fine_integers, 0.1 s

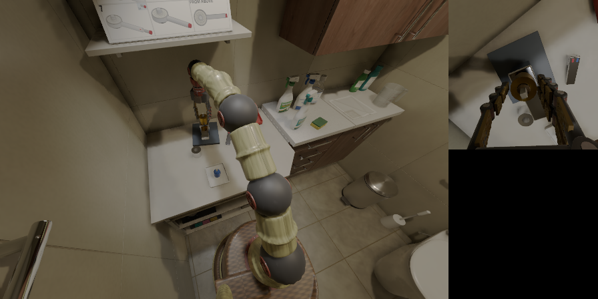R 778 151 157, 1 0 -100, -43 -90 -1, 59. Base. Camera 53 177 756, 60 -13 -79, -21 -98 0
77759,15131,15744,-30594,6858,-87,5889,0,0,0

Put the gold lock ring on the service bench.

77793,15161,15649,-27991,14192,-98,5892,-1,2,0
